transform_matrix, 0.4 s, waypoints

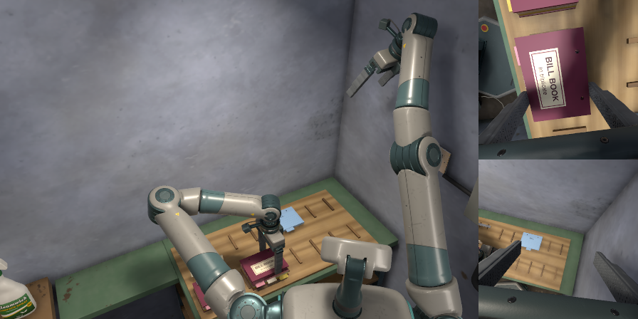R 671 -111 650, 39 34 -86, 59 -80 -4, 128. L 446 193 74, 0 0 -100, 87 50 0, 104. Base. Camera -530 170 1289, 79 9 -61, 8 -100 -5
right matrix: 0.702 0.594 0.392 0.671 0.492 -0.803 0.336 -0.111 0.515 -0.044 -0.856 0.650; gripper: 0.128
left matrix: -0.497 0.868 -0.002 0.446 0.868 0.497 -0.002 0.193 -0.001 -0.002 -1.000 0.074; gripper: 0.104
base: 0.000 0.000 0.000

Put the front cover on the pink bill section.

right matrix: 0.702 0.594 0.392 0.671 0.492 -0.803 0.336 -0.111 0.515 -0.043 -0.856 0.650
left matrix: -0.497 0.868 0.014 0.447 0.868 0.497 0.003 0.192 -0.004 0.014 -1.000 0.070; gripper: 0.094
base: 0.000 0.000 -0.001
